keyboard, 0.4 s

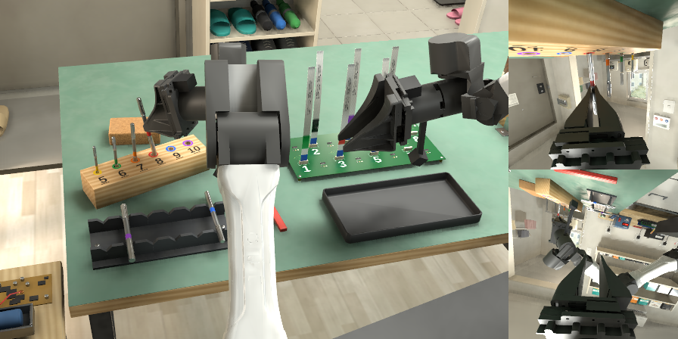R 174 558 819, -96 21 -17, 20 13 -97, 25. L -157 616 928, -89 28 36, -37 0 -93, 6. Camera 721, 3 60 80, 100 -5 0

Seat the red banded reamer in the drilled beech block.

L> a3 f3 i1 q1 x6
